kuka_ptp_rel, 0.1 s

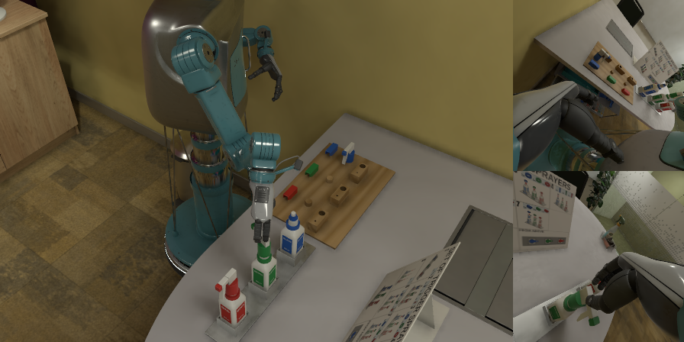R joints 31 11 50 115 -35 -104 17, 305 -605 257, 0 0 -100, 0 -100 0, 23, tips 15 28 124, 21 66 126, 4 66 125. L joints -35 12 15 134 76 -82 35, 190 133 183, -32 -92 -22, -80 14 58, 96, tips 15 12 123, 21 -106 124, 4 -106 125. Torso joints 367. Base. Camera 428 -1448 1281, -12 71 -69, 99 16 -1

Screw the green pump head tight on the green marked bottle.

R: PTP_REL {A1 -1.79, A2 1.32, A3 2.80, A4 0.89, A5 9.25, A6 -0.50, A7 -8.36}
R: GRIP(23.1)
